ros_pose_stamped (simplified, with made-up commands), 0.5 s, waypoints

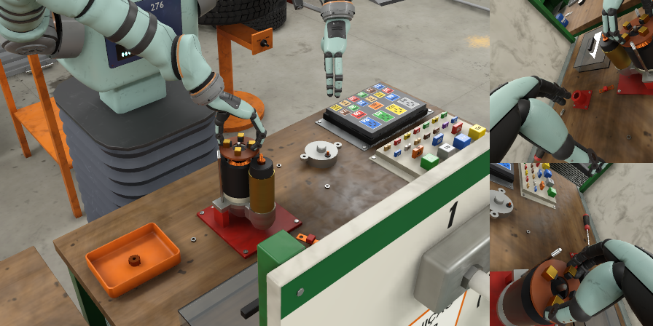R 421 -1 186, -1 -2 -100, 72 70 -2, 53, tips 13 5 105, 18 73 105, 3 68 105. L 444 213 252, 0 0 -100, -77 64 0, 81, tips 13 10 103, 17 -90 104, 3 -89 105. Base. Camera 1133 -520 795, -64 48 -60, 62 79 -3
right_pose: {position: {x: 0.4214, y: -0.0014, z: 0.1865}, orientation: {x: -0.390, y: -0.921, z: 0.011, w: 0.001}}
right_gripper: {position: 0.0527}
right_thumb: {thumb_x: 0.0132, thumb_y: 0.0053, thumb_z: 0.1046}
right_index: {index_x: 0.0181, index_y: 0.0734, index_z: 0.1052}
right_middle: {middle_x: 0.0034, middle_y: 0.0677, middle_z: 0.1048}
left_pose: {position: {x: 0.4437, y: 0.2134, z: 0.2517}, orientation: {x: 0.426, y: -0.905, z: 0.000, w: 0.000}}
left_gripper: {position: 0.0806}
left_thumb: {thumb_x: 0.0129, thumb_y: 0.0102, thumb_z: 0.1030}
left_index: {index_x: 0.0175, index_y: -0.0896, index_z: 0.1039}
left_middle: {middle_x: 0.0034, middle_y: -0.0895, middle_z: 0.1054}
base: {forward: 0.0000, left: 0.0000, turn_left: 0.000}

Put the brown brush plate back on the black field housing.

right_pose: {position: {x: 0.4214, y: -0.0014, z: 0.1745}, orientation: {x: -0.390, y: -0.921, z: 0.011, w: 0.001}}
right_gripper: {position: 0.0379}
right_thumb: {thumb_x: 0.0147, thumb_y: 0.0204, thumb_z: 0.1037}
right_index: {index_x: 0.0171, index_y: 0.0597, index_z: 0.1043}
right_middle: {middle_x: 0.0035, middle_y: 0.0663, middle_z: 0.1043}
left_pose: {position: {x: 0.4437, y: 0.2126, z: 0.2514}, orientation: {x: 0.419, y: -0.908, z: 0.000, w: -0.001}}
left_thumb: {thumb_x: 0.0128, thumb_y: 0.0102, thumb_z: 0.1030}
left_index: {index_x: 0.0174, index_y: -0.0895, index_z: 0.1039}
left_middle: {middle_x: 0.0035, middle_y: -0.0898, middle_z: 0.1053}
base: {forward: 0.0001, left: -0.0004, turn_left: 0.000}
